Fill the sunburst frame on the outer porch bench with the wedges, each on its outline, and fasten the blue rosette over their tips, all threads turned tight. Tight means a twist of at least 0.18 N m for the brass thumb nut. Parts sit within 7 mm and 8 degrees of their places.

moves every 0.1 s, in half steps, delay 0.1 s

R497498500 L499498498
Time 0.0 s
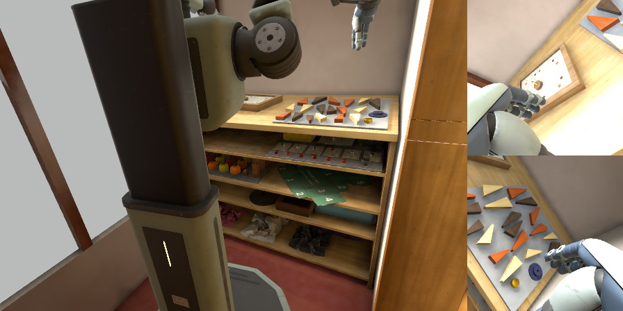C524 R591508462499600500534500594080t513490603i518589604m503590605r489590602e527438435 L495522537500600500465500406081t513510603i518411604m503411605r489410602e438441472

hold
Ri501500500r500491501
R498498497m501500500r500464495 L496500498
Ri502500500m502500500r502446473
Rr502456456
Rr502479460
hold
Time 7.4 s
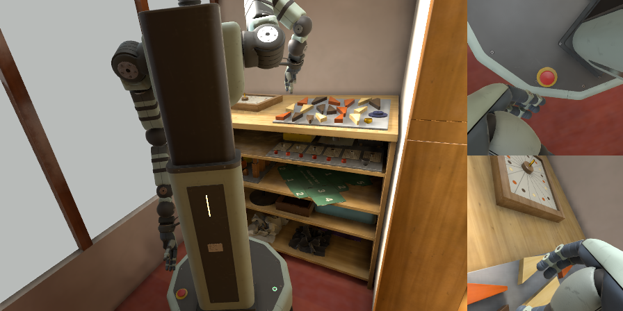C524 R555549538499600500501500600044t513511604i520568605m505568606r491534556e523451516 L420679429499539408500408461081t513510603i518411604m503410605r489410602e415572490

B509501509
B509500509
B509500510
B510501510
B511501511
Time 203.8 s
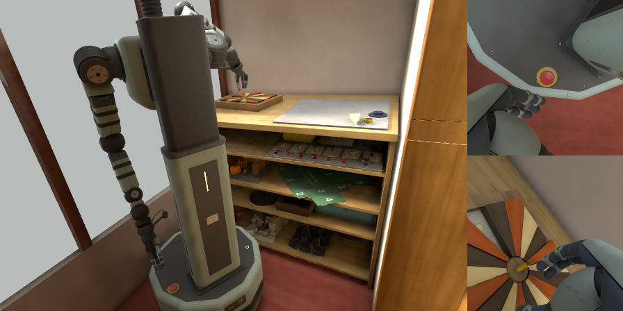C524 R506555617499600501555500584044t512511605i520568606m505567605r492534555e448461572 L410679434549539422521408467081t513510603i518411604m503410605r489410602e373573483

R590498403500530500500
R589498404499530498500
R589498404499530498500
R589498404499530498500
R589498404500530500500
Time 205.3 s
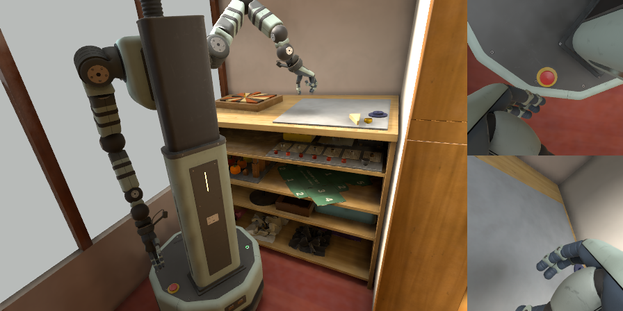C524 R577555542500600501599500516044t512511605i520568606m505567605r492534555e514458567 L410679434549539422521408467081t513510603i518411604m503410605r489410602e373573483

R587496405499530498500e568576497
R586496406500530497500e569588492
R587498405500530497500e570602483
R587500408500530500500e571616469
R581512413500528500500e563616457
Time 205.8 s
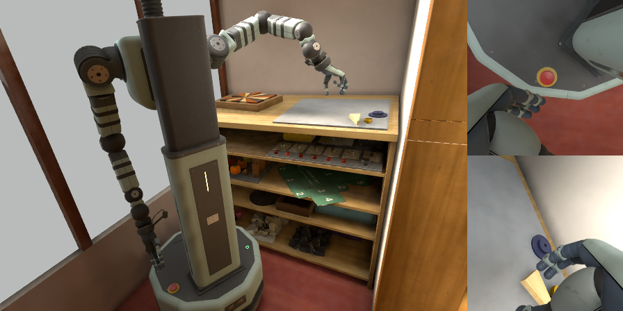C524 R600555518500600500599500488044t512511605i520568606m505567605r492534555e533480564 L410679434549539422521408467081t513510603i518411604m503410605r489410602e373573483

R570530422502526499500e554602449
R550544442502518499500e534570453
R527548467500510497500
R508540488
R500518497
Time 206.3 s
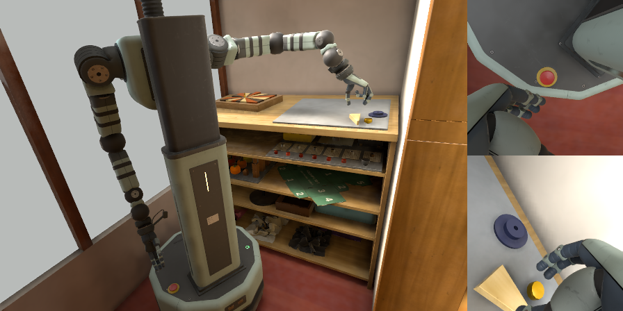C524 R614565503500600500596501472044t512511605i520568606m505567605r492534555e544502553 L411679433549539422521408467081t513510603i518411604m503410605r489410602e373573483

R497504500
hold
hold
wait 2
R497498503
hold
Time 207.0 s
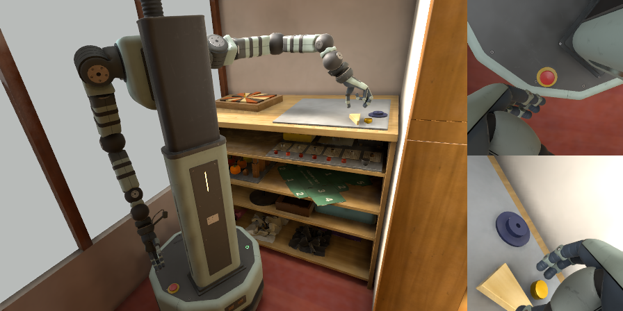C524 R614566503500600500596500472044t512511605i520568606m505567605r492534555e545502553 L410679433549539422521408467081t513510603i518411604m503410605r489410602e373573483

R497498500
hold
hold
R499522498500504500500t500504500i500496500m500497501
R499546498500508500500t500505500i500495500m500495501
R500554500t500505500i500495500m500495500
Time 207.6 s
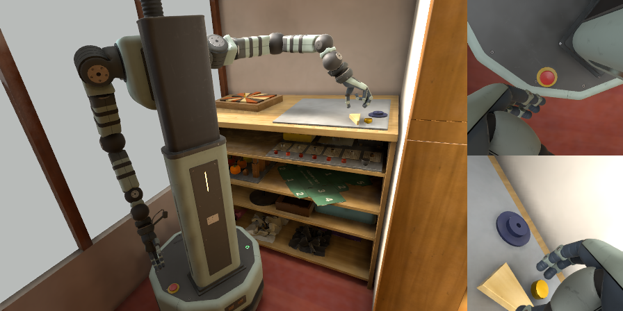C524 R614568503500600500596500471042t512512605i520567606m505567605r492534555e544502553 L410679434549539422521408467081t513510603i518411604m503410605r489410602e373573483

R500544500t500505500i500494500m500494500
R497524497t500505500i500494500m500494500
R497506497t500505500i500494500m500495500
Rt500505500i500493500m500494500
Rt500500499i500499500m500494500
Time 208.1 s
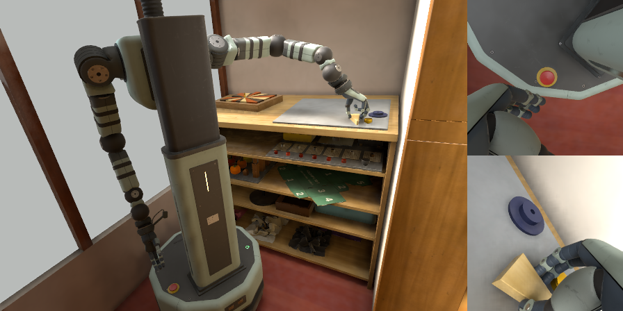C524 R614577503500600500595500469027t513518605i520559606m505558606r492534555e545504552 L411679434549539422521408467081t513510603i518411604m503410605r489410602e373573483

Ri500499499m500494499
Rt501507499i500495499m500499499
Rt501513498i499493498m500498498r500500498
R498492501t501517497i499492498m500497498
R498470501t501515497m500495498r500500497
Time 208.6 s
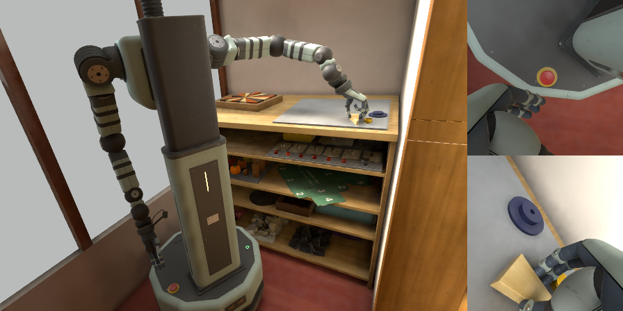C524 R614577503500600500595500469025t513518605i520557606m505556606r492534555e545504552 L411679433549539422521408467081t513510603i518411604m503410605r489410602e373573483

R494444502
R483418514500496500500r500500498
R469406534500492500500r500500498
R445420562500486500500
R424448583500480500500r500500498
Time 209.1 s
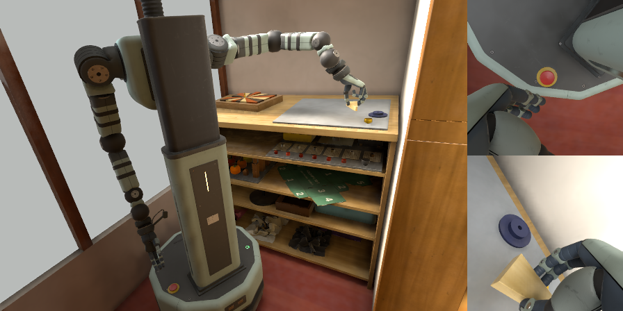C524 R611562506500600500596500471024t512519605i520557606m505556605r492534551e542498557 L411679433549539422521408467081t513510603i518411604m503410605r489410602e373573483

R413474595500476500500
R411492599500474500500r500500498
R411498599498476501500e417458560
R411500599500476503500
R411500599501476502500i499491498r500501499
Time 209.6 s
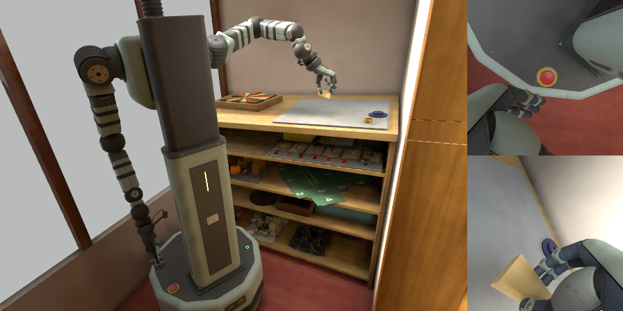C524 R589555531501600500600499492024t512519605i520557606m505556605r492534549e523483575 L410679434549539422521408467081t513510603i518411604m503410605r489410602e373573483

R412500601501476502500
R412500598500476500500
R412500598500474500500
R412500601501474502500r500501499
R412500601501476502500e375504517
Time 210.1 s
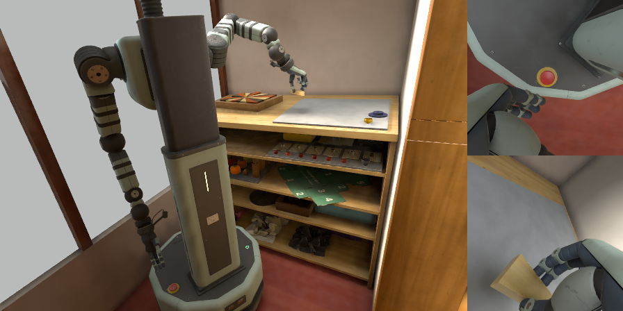C524 R566555557501600500599499515024t512519605i520557606m505556605r492535548e495476586 L410679434549539422521408467081t513510603i518411604m503410605r489410602e373573483

R411498599501476502500e372514509
R411498599501476502500
R412500598501474502500
R414500599500474500500
R412498601500476500500e396522470
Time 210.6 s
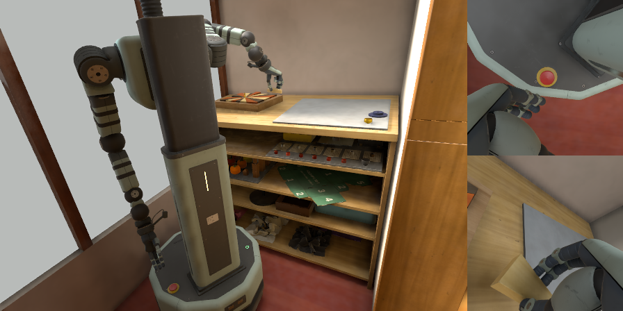C524 R542555584500600500593500537024t512519605i520557606m505556605r492536547e462478587 L410679434549539422521408467081t513510603i518411604m503410605r489410602e373573483

R411498599501476502500e406522467
R411500599501474502500
R411500599501474502500t503514497
R411498599501476502500
R412498598500476500500e458516475
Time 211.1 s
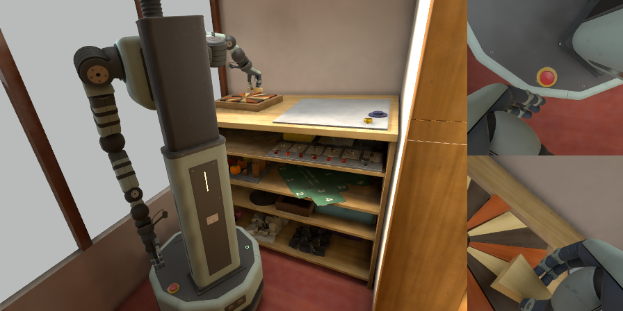C524 R519555611500600500582500557024t512519605i520557606m505556605r492536547e439483579 L410679434549539422521408467081t513510603i518411604m503410605r489410602e372573483

R412500598500476500500e470518483
R412502598501476502500e481514490
R419512593501476502500e490516498
R430524578500478500500
R455538552500486500500
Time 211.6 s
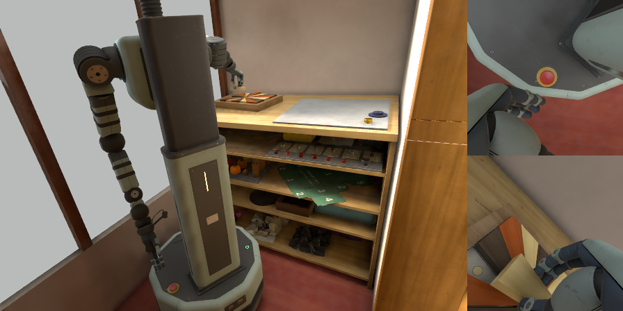C524 R496556637500600500568500573024t513519605i520557606m505555605r492536547e432486575 L410679434549539422521408467081t513510603i518411604m503410605r489410602e373572483

R477542525
R492530506501498502500
hold
hold
hold
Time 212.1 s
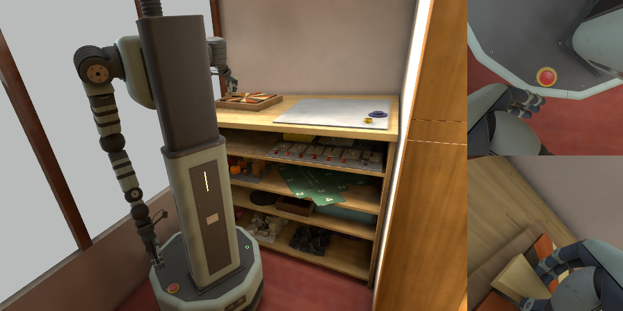C524 R489564644500600500563501578024t513519605i520557606m505555605r492536547e433491576 L410679434549539422521408467081t513510603i518411604m503410605r489410602e373572483

hold
hold
R502498499
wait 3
R501504502504504502500
R501510507505508503500
R502514506506506508500t501514497m500496499
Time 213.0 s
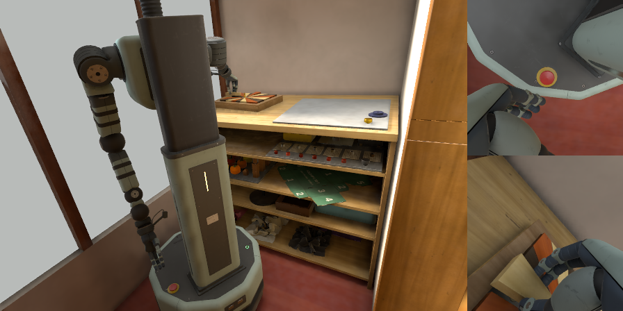C524 R489564645499600501564500577024t513519605i520557606m505555605r492536547e433492576 L410679434549539422521408467081t513510603i518411604m503410605r489410602e373572483

R504514499508502509500
R506510492
R505504490
R508500491
R508498491
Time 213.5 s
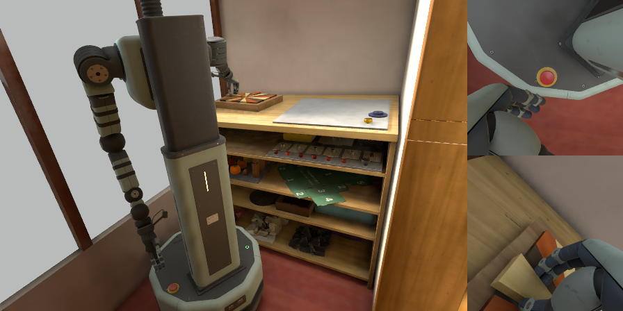C524 R490567645494600505566500575024t513519605i520557606m505556606r492536547e434493578 L410679434549539422521408467081t513510603i518411604m503410605r489410602e373572483

R511498488
R511498488
R506500492496500495500
R500502497492500491500
R500502497494502492500
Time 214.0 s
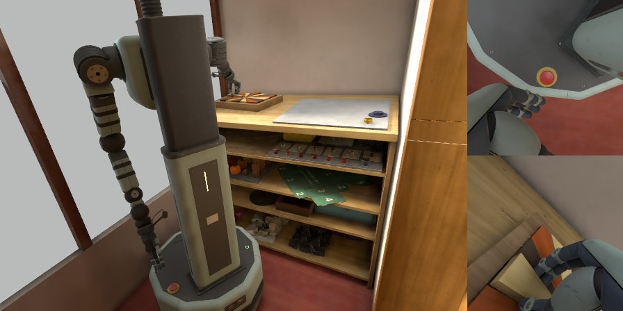C524 R492567643495600504566500575024t513519605i520557606m505556606r492536547e434493578 L410679434549539422521408467081t513510603i518411604m503410605r489410602e373572483

hold
R503498497499500498500
Re496512498
hold
hold
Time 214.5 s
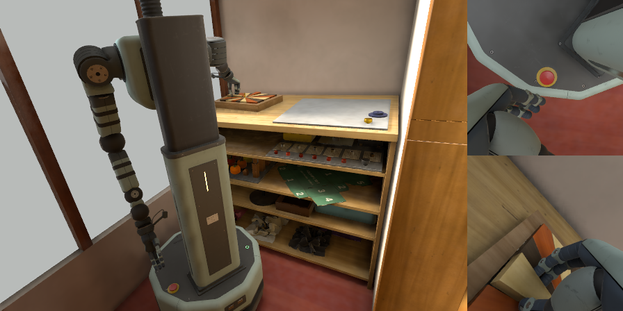C524 R492568643499600501566500575024t513519605i520557606m505556606r492536547e433494577 L410679434549539422521408467081t513510603i518411604m503410605r489410602e373573483

Rt500510498i499493498m500497499
Rt500503500i500498500m500499500
Rt500499500i500501500m500501500
hold
Rt500499500i500501500m500501500
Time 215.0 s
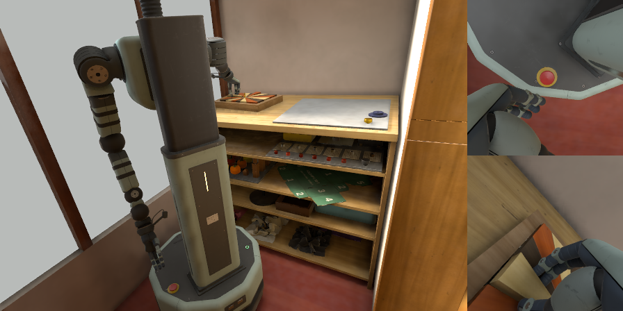C524 R492568643499600501566500575027t513518605i521558606m506557606r492536547e433495577 L410679434549539422521408467081t513510603i518411604m503410605r489410602e373573483

Ri500501500m500501500
Rt500497500i500503500m500503500
Rt500495500i500507500m500508500r500499502
Rt500492499i499509499m500510499r500499504
Rt499491499i499510499m500511499r500498505
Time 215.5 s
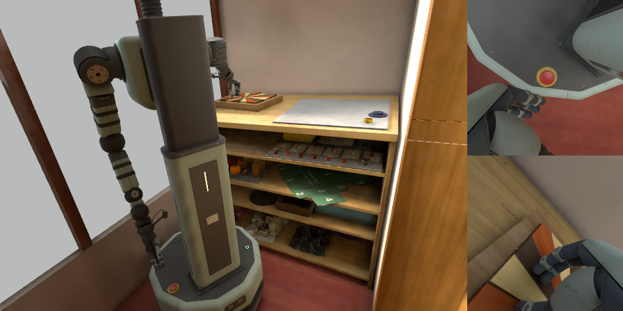C524 R493568643499600501566500575032t513515605i521561606m506560606r492535547e433495577 L410679434549539422521408467081t513510603i518411604m503410605r489410602e373573483

Rr500499505
Rt500497500r500499505
hold
hold
R500494497
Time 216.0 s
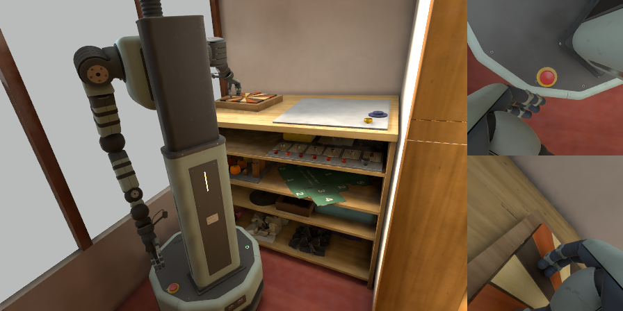C524 R493568643499600501566500575051t513507604i520571605m506571605r492533555e433495577 L410679434549539422521408467081t513510603i518411604m503410605r489410602e373573483

R502472496
R509446489500502500500
R538438465500510500500
R568446438500516500500
R589466419500520500500
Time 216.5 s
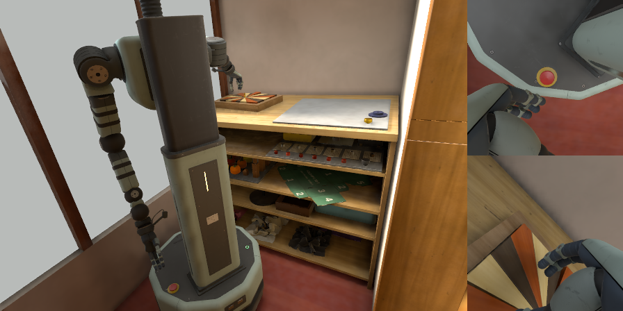C524 R498558638499600501569500572051t513507604i520571605m506571605r492533555e434489576 L410679434549539422521408467081t513510603i518411604m503410605r489410602e373573483

R599482413500522500500e531486518
R604494409500524500500e536494524
R604496407500524500500e549494530
R603496408500524500500
R604496407499526498500
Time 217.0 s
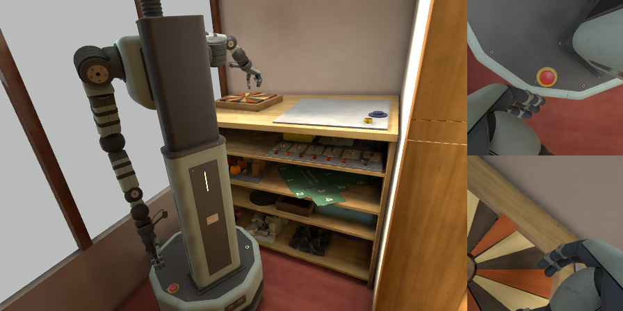C524 R524555615499600501583500556051t513507604i520571605m506571605r492533555e443484581 L410679434549539422521408467081t513510603i518411604m503410605r489410602e373573483

R604498407499524498500
R601498406499524498500e591494527
R601498406500524500500e599498524
R603498408502524499500
R603496408499524498500
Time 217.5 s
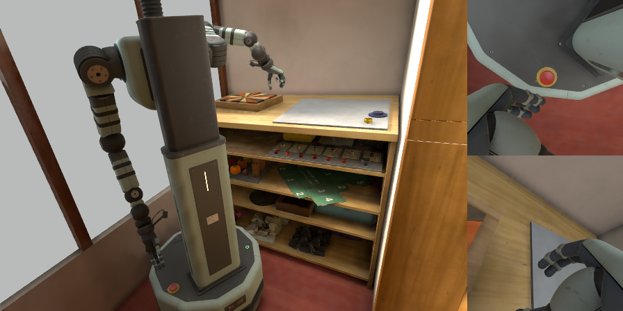C524 R551555592499600501593500537051t513507604i520571605m506571605r492533555e466481589 L410679434549539422521408467081t513510603i518411604m503410605r489410602e373573483

R601496406499524498500
R600496405500524500500e614506492
R601496406502524499500
R601496406499524498500
R601498406499524498500
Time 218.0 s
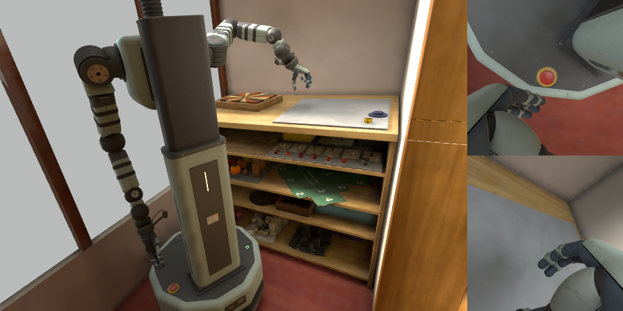C524 R578555568500600501599500516051t513507604i520571605m506571605r492533555e496481588 L410679434549539422521408467081t513510603i518411604m503410605r489410602e373572483

R600498408500524500500
R600498408502524499500
R600496408502524499500
R600496408499524498500
R601496409499524498500
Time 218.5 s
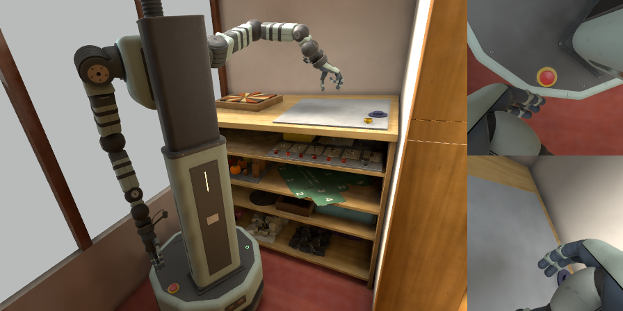C524 R605555544500600501600501493051t513507604i520571605m506571605r492533555e523486576 L410679434549539422521408467081t513510603i518411604m503410605r489410602e373572483

R601496409502524499500
R595500414502522499500
R589504419500520500500
R575512431500518500500
R559526442500514500500e541534400 Le498500501
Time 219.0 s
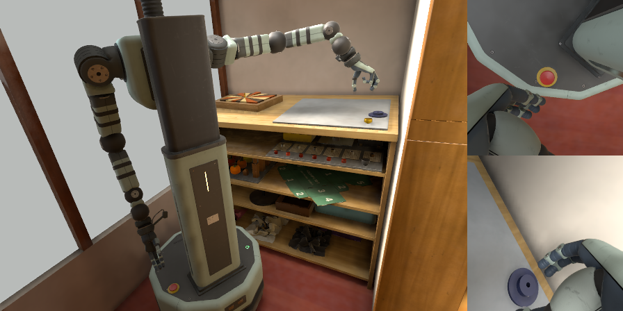C524 R631555521499600500596501473051t513507604i520571605m506571605r492533555e544501553 L411679434549539422521408467081t513510603i518411604m503410605r489410602e373572483

R551534452502512499500e531510400
R538536468502510496500e520508418
R518546484
R504538499
R500516503
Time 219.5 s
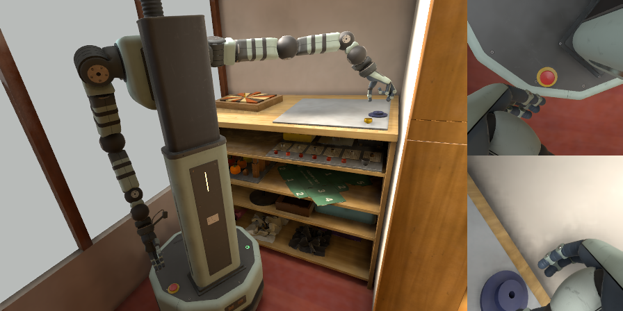C524 R641566512500600501594500465051t513507604i520571605m506571605r492533555e552507531 L410679433549539422521408467081t513510603i518411604m503410605r489410602e372572483

hold
R497498500500500500500
hold
hold
hold
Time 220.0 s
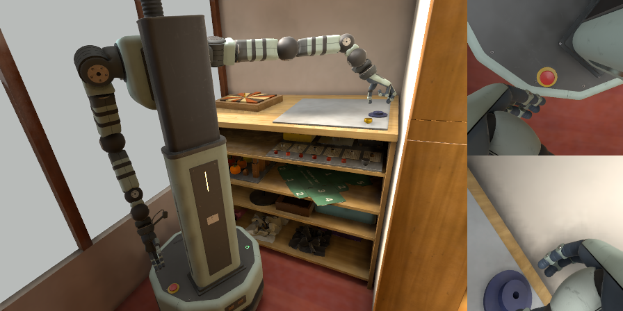C524 R641567512500600500594500465051t513507604i520571605m506571605r492533555e552508530 L411679433549539422521408467081t513510603i518411604m503410605r489410602e373573483

hold
R496498501
R493498501
hold
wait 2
R497472503t500504500i500497500m500497500
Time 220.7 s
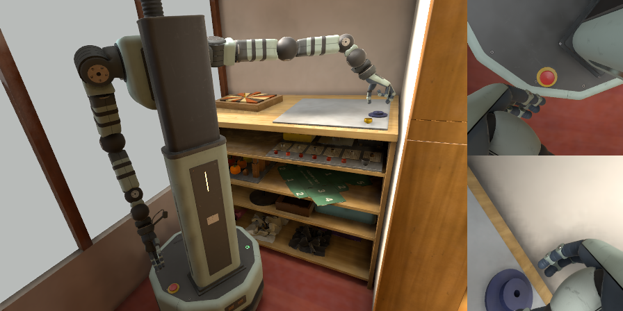C524 R641567513500600500594500465051t513507604i520571605m506571605r492533555e552508531 L411679433549539422521408467081t513510603i518411604m503410605r489410602e373573483

R491448511t500506500i500495500m500495500
R473444533i500495500
R453452558t500505500i500495500m500495500
R437466580t500504500i500495500m500495500
R424480593499500498500t499504500i500495500m500495500
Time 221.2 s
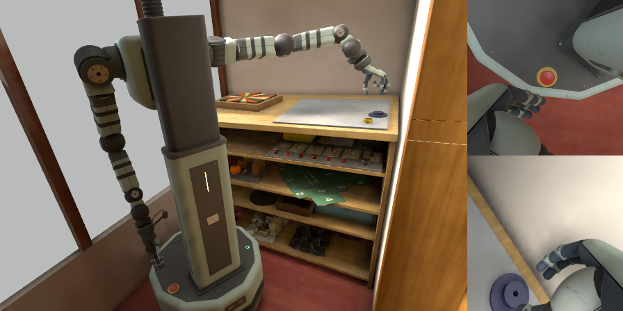C524 R636557519500600501594500465040t513513604i520566605m506566605r492533555e548504544 L411679433549539422521408467081t513510603i518411604m503410605r489410602e373573483

R418492598t499504500i500495500m500495500
R415498601t500504500i500496500m500496500
R416500599t500504500i500496500m500496500
R418500601t500504500i500496500m500496500
R419500603t500504500i500496500m500496500
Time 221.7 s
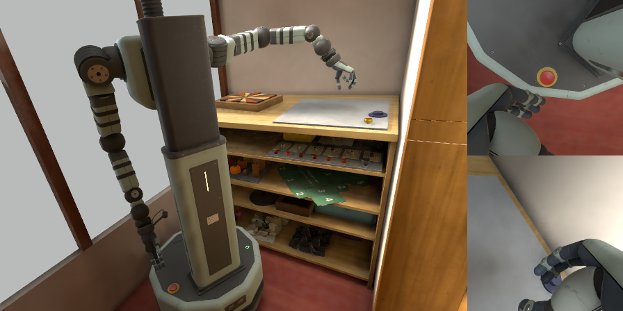C524 R615555545501600500594499465028t513518605i520559605m506559605r492533555e528493573 L410679434549539422521408467081t513510603i518411604m503410605r489410602e373573483

R419498603t500504500i500496500m500496500
R419498600t500505500i500496500m500496500
R419500600501500502500t500505500i500496500m500496500e412496538
R419500603t500505500i500496500m500495500e415498530
R419500603t500505500i500495500m500495500e417496523
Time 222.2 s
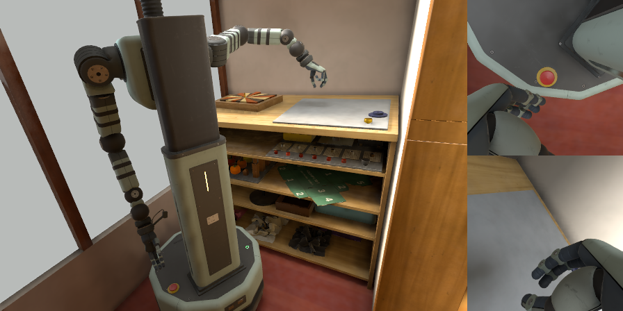C524 R594555572501600500594500465015t513525605i520553605m506553605r492533555e504489588 L410679434549539422521408467081t513510603i518411604m503410605r489410602e372573483

R421498601t500505500i500495500m500495500e422494516
R421500601t500505500i500495500m500495500e430492510
R419500600t500505500i500495500m500495500e437496506
R419500600t500505500i500495500m500495500
R419500600t500505500i500495500
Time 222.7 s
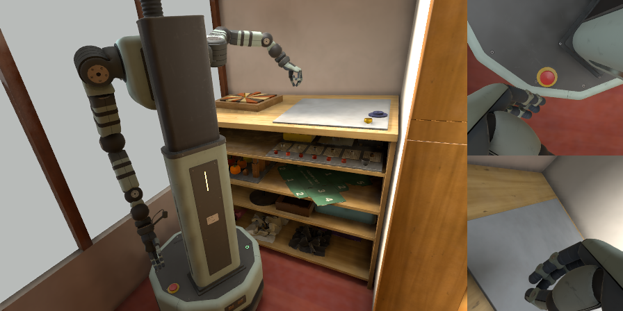C524 R572555600500600500594500465001t513532605i520546605m506545605r492533555e483488592 L410679434549539422521408467081t513510603i518411604m503410605r489410602e372573483

R419500603t500504499i500498499m499498499
R421498601t500509497i499495498m499496498r500501498
R419500600501502502500t500510497i498494498m499495498r500500497
R419500600t501507498i499498499m500497499
R419500600t501504499m500498500r500500498
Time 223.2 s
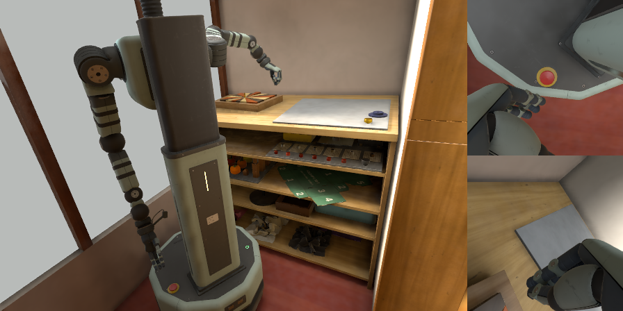C524 R551555627500600500594500465000t512535605i519540605m505542605r492534554e475486591 L410679434549539422521408467081t513510603i518411604m503410605r489410602e373573483

R424504596t501503499i501500500m500499500r500501499
R430512588r500501500
R446522564r500500501e545550507
R467532538
R484526516i499500500r500500501
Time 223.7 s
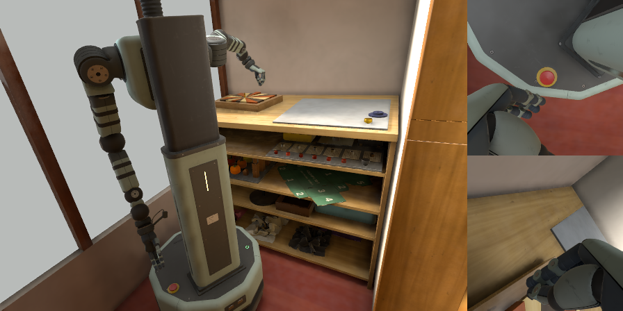C524 R532558651500600500594500465000t512535605i520541605m505542606r492534552e483492592 L410679434549539422521408467081t513510603i518411604m503410605r489410602e373573483

Rr500500501
hold
hold
R500498497
Rt500504499
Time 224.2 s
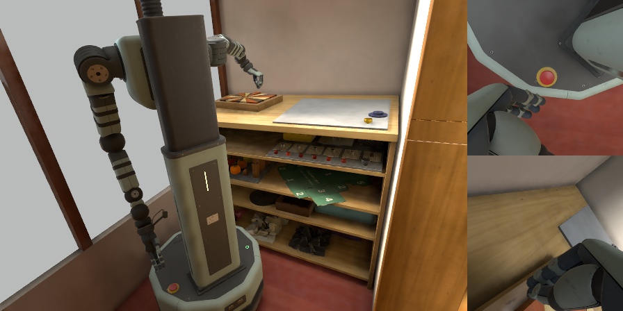C524 R530561653500600500594500465000t512535605i520542605m505542606r492534554e486497593 L410679434549539422521408467081t513510603i518411604m503410605r489410602e373572482

hold
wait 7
Rr500500501
R499502496
R499518496
R499532496
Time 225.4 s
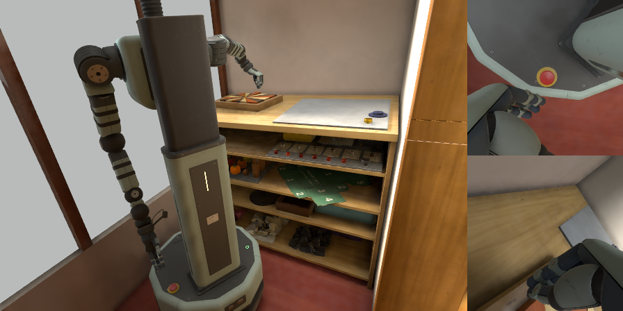C524 R531562653500600500594500465000t512535605i520542605m505542606r492534554e486497593 L410679434549539422521408467081t513510603i518411604m503410605r489410602e373572482

R499532496
R496522493
R494508490
R490500488
R488496489
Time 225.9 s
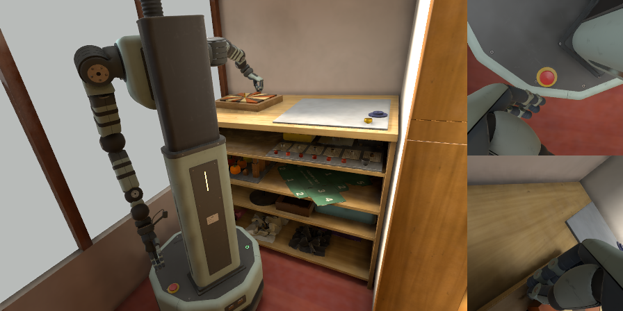C524 R530569652500600500594500465000t512535605i520542605m505542606r492534554e485500593 L410679434549539422521408467081t513510603i518411604m503410605r489410602e373572482

R492496491
hold
R498498494
hold
hold
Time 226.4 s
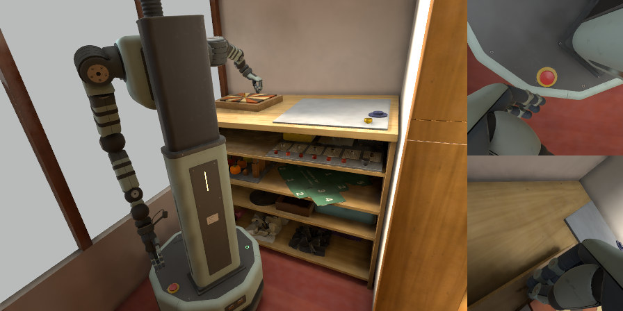C524 R529568651500600500594500465000t512535605i520542605m505542606r492534554e482498593 L410679434549539422521408467081t513510603i518411604m503410605r489410602e373572482

Rm500498499
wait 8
R502496499
R505490503
R507480502
R504472499
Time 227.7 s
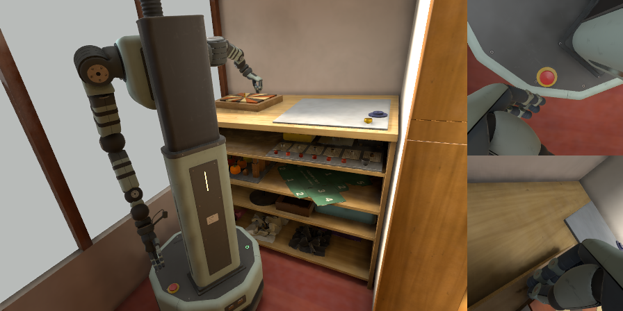C524 R529568652500600500594500465000t512535605i520542605m505542606r492534554e483499593 L410679434549539422521408467081t513510603i518411604m503410605r489410602e373572482

R500462497
R497458497
R497470497
hold
hold
